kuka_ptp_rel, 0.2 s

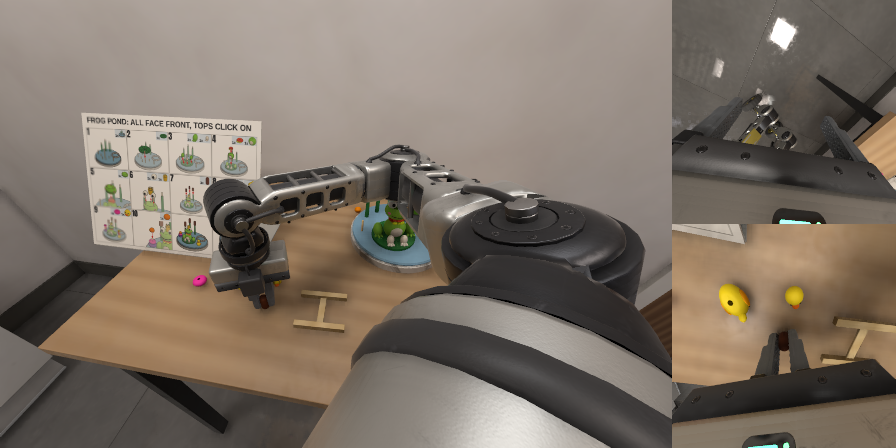R joints 65 53 -73 125 -104 96 -72, 350 -190 21, 0 0 -100, -63 -77 0, 14. L joints 100 71 -89 115 -83 98 -91, 380 310 133, 0 0 -100, 70 -71 0, 110. Torso joints 326. Base. Head -53 39. Camera 91 -68 409, 46 -62 -63, -80 -60 0

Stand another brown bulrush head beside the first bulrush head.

R: PTP_REL {A1 2.38, A2 0.24, A3 1.91, A4 0.70, A5 3.46, A6 2.45, A7 0.44}
R: GRIP(6.9)
